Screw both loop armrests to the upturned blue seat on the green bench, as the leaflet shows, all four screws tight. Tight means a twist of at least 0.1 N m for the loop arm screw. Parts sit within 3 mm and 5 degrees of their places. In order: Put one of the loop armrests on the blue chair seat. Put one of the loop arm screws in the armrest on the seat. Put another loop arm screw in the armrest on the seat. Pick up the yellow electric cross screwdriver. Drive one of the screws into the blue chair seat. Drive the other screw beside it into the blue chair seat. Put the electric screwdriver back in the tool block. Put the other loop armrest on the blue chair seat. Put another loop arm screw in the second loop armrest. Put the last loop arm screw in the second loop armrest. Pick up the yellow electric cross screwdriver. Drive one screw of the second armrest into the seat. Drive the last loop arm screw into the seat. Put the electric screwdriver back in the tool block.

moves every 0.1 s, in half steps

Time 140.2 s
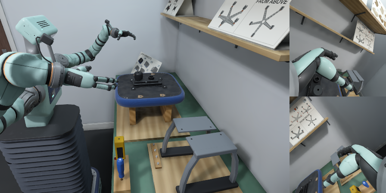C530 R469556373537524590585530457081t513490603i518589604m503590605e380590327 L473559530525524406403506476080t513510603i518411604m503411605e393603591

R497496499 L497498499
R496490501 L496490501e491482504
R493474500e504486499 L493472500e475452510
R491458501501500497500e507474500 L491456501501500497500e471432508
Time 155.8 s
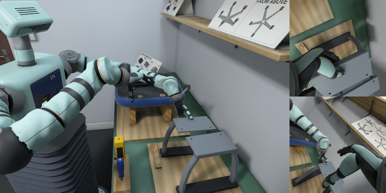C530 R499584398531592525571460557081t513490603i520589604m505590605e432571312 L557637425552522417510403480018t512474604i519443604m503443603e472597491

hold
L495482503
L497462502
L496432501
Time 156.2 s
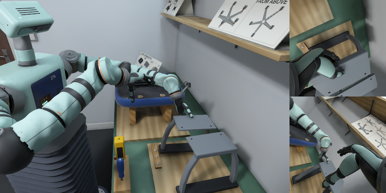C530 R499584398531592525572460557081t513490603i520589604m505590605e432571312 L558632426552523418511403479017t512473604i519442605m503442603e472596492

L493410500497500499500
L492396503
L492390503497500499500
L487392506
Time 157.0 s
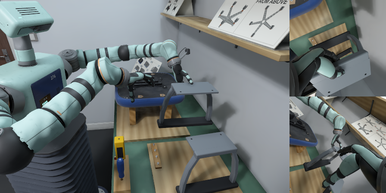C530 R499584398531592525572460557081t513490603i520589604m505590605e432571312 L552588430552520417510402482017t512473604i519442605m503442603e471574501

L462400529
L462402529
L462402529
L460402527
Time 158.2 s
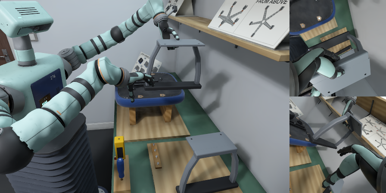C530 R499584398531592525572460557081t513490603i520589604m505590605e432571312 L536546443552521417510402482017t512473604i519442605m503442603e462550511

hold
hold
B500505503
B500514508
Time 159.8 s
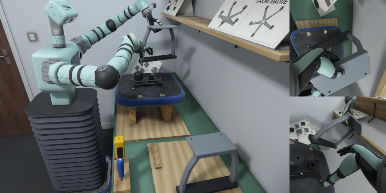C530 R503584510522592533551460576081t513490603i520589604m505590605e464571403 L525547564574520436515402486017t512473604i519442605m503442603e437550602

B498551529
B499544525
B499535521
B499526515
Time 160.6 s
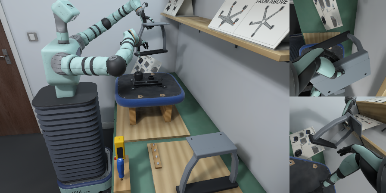C530 R498584541520592535545460580081t513490603i520589604m505590605e468571435 L516546596579520443516402487017t512473604i519442605m503442603e422550631

hold
hold
hold
hold
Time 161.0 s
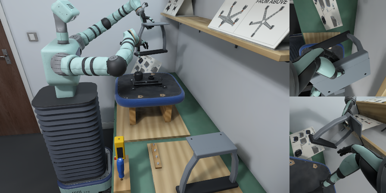C530 R498584541520592535545460580081t513490603i520589604m505590605e469571436 L516546597579520443516402488017t512473604i519442605m503442603e422550631

hold
hold
L481512496500506500500
L464532500500512500500
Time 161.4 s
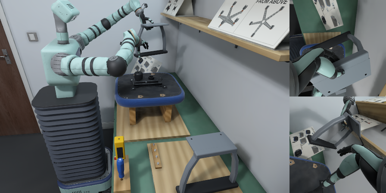C530 R498584540520592535545460580081t513490603i520589604m505590605e469571436 L513549596578520440516402487017t512473604i519442605m503442603e421551633

L448550506499518498500
L438562509499522498500
L432570507500524500500
L433574505500526500500
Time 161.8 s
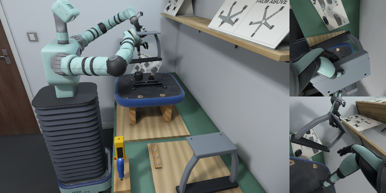C530 R498584541520592535545460580081t513490603i520589604m505590605e469571436 L500564597567519429512402485017t512472604i519442605m503442603e411561643

L438578501500526500500
L446582498500522500500
L457588498500518500500
L466592497498514501500
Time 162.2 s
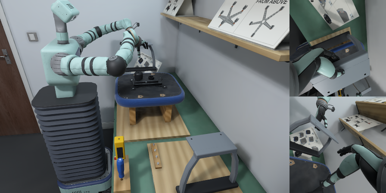C530 R498584541520592535545460580081t513490603i520589604m505590605e469571436 L490584597556518419509402484017t512472604i519442605m503442603e399569650

L478594496
L488596493500504500500
L493598490
L496596491
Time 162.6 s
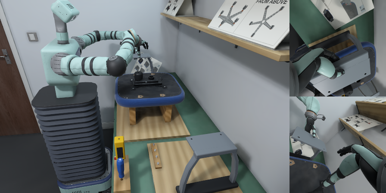C530 R498584541520592535545460580081t513490603i520589604m505590605e469571436 L488604596554518418509402485017t512472604i519442605m503442603e396578652

L496594491
L496590491
L495576489503500501500
L497560488
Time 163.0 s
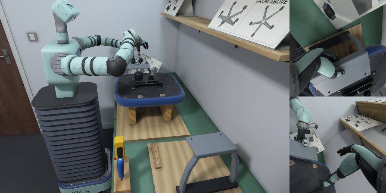C530 R498584541520592535545460580081t513490603i520589604m505590605e469571436 L488625595554518418509402484017t512472604i519442605m503442603e396587651

L497544485503498501500
L499530484506498501500
L498518487
L498508494
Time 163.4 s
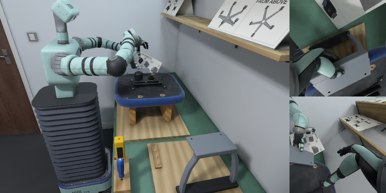C530 R498584541520592535545460580081t513490603i520589604m505590605e469571436 L488634592554521418510402482017t512472604i519442605m503442603e398591650

L497504495
L497504495
L497504495
L498504497
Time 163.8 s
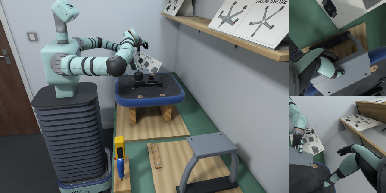C530 R498584541520592535545460580081t513490603i520589604m505590605e469571436 L488636591554520418510402482017t512473604i519442605m503442603e398592650

hold
hold
hold
L498492497
L499486498
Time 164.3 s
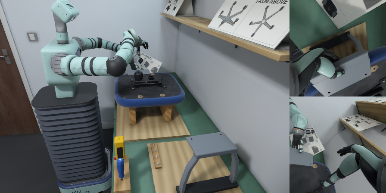C530 R498584541520592535545460580081t513490603i520589604m505590605e469571436 L488636591554521418510402482017t512472604i519442605m503442603e398592650

L502484499
L505486497
L517490496
L527494496502500499500
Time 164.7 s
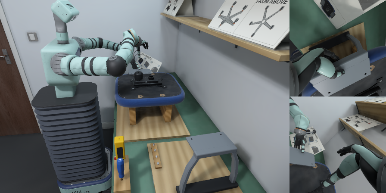C530 R498584541520592535545460580081t513490603i520589604m505590605e469571436 L491635591554521418510402482017t512472604i519442605m503442603e400592649

L532496497503500501500
L532494497503500501500
L525494497
L513494498
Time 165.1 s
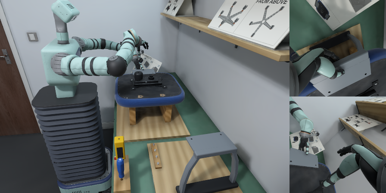C530 R498584541520592535545460580081t513490603i520589604m505590605e469571436 L498635591553522418510402481017t512472604i519442605m503442603e406593647

L503496498
L499500498
L496502498
L496502498
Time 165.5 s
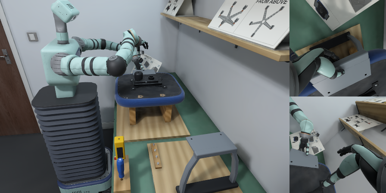C530 R498584541520592535545460580081t513490603i520589604m505590605e469571436 L498636591554522419510402481018t512473604i519442605m503442603e407594646

hold
hold
L499498498t503481493i499511497m501511496
Lt501494498i500504499m500504499
Lt500501500i500499500m500499500
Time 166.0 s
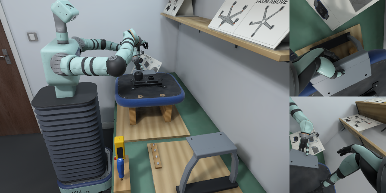C530 R498584541520592535545460580081t513490603i520589604m505590605e469571436 L498636591554522418510402481018t512473604i519442605m503442603e407594646

Li500499500m500499500
Lt500501500i500498500m500498500
Lt500502500i500498500m500498500
Lt500507500i500494500m500494500
Lt500517499i499489500m500488501
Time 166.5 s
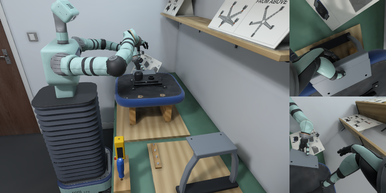C530 R498584541520592535545460580081t513490603i520589604m505590605e469571436 L498636591554522419510402480026t512477604i520438605m503438603e407594646

Lt501517500i499488501m500487502
L496496498t501512500i499493500m500491501
Li499498500m500497500
Lt500501500m500502500
hold
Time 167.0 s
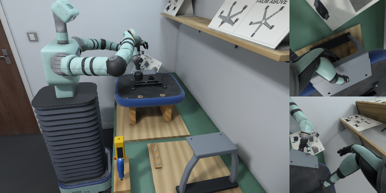C530 R498584541520592535545460580081t513490603i520589604m505590605e469571436 L498636591554522419510402480052t513493604i518428605m503428605e407594646

hold
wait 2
L497496502
L492494517
L488490532
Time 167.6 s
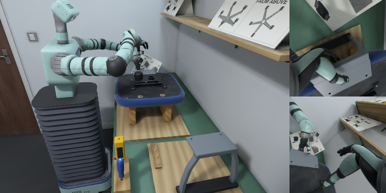C530 R498584540520592535545460580081t513490603i520589604m505590605e469571436 L497636593554522419510402480052t512493604i518428605m503429605e406594647

L485486542
L484480545
L488464532
L492446517
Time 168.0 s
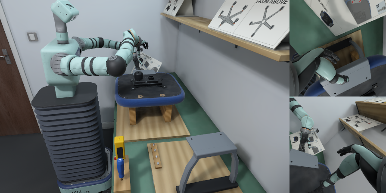C530 R498584541520592535545460580081t513490603i520589604m505590605e469571436 L495632602554522419510402480052t512493604i518428605m503429605e401590649

L496436505
L497436499
L498448497
L499462498
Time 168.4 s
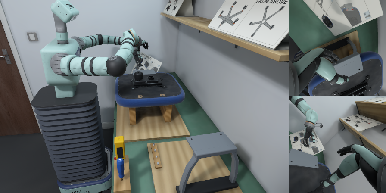C530 R498584541520592535545460580081t513490603i520589604m505590605e469571436 L494619603554522419510403480052t512493604i518428605m503429605e400584650

L499480498
hold
L498496497
hold
B500501499
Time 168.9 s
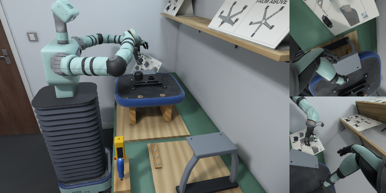C530 R498584541520592535545460580081t513490603i520589604m505590605e469571436 L495617603554522419510402480052t512493604i518428605m503429605e401583650

B501505489
B503513472
B504520457
B505523451
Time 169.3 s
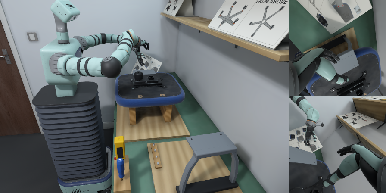C530 R499584535522592534551460576081t513490603i520589604m505590605e462571434 L501617597547522415508403479052t512493604i518428605m503429605e411583653

B505521455
B503515469
B501506487
hold
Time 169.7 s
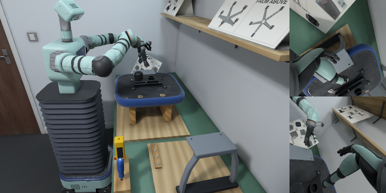C530 R501584532525592530558460571081t513490603i520589604m505590605e453571432 L508617594539522410507402479052t512493604i518428605m503429605e424583656

hold
hold
hold
L500500507
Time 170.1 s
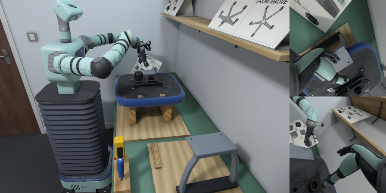C530 R500584530525592531558460571081t513490603i520589604m505590605e454571432 L508617592539522411507403479052t512493604i518428605m503429605e424583655

hold
hold
hold
hold
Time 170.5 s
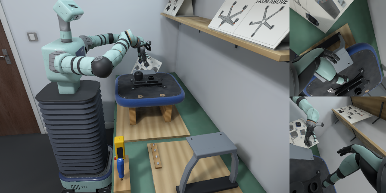C530 R501584531525592531558460571081t513490603i520589604m505590605e454571432 L508617593539522411507402479052t512493604i518428605m503429605e424583656

R500508478501508502500t500503501i500494501m500497500 L487480502508504502500
R503522462501518504500t500508501i500488501m500491500 L476464507515508504500
R504532442500526507500t500511501i500486501m500488500 L465448509522510507500
R506540428500530507500t500512500i500488500m500488500 L456438511528512510500
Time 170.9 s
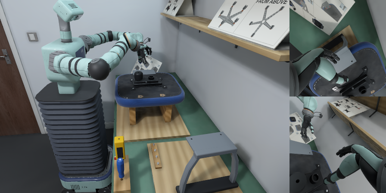C530 R502589523526592528568462563071t513497605i520578606m505582605e450573427 L503611594534532412508405469052t512493604i518428605m503429605e422577656

R508544419500534507500t500511500i500489500m500488500 L454432510533514509500
R508546417501536509500t500511500i500489500m500488500 L452430511533516509500
R508546419501536509500t500513500i500489500m500488500 L452430511532516512500
R509546421500536510500t500512500i500488500m500488500 L454430510532516512500
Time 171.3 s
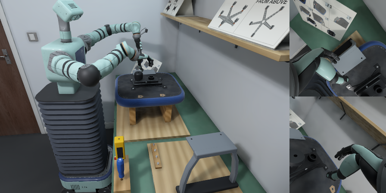C530 R504599505527594522584466542043t513510605i520564606m505567605e442576418 L493597597521555420510417445051t512493604i518428605m503429605e421565655

R509548421500536510500t500511500i500494500m500489500 L456434511531516510500
R508548419501536509500t500508500i500495500m500495500 L461442510527514508500
R508546419500536507500t500503500m500496500 L468456507520510508500
R510546418498536508500m500499500 L478468503513506505500
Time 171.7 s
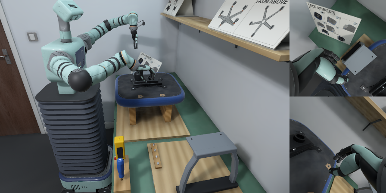C530 R506609489525595517594471520025t513520605i520557606m505558605e435578411 L485586600511570430509429430051t512493604i518428605m503429605e421556653

R511546420500536510500t500504499i500497499m500496499 L488482501507504503500
R509546421500536510500t500502500i500500499m500499500 L496494501
R509546421498536508500i500501500
R509546421500536507500
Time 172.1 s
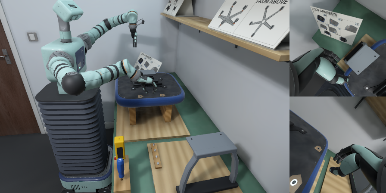C530 R509622468522597509597479490021t513523604i520555605m505556605e430580408 L483584600508573433509432427051t512493604i518428605m503429605e421554652

R510546418500536507500
R509544421500536510500
R509544421500536510500
R511546420500536507500e500508500
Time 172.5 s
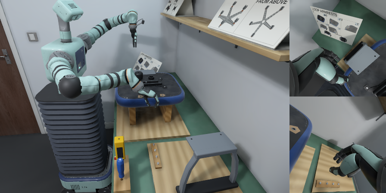C530 R511631452517598505593486466021t513523605i520557605m505556605e428582406 L483584600508573433509432427051t512493604i518428605m503429605e421554652

R511546420500536507500
R509546421498536508500
R509546421500534510500
R509546421501534509500
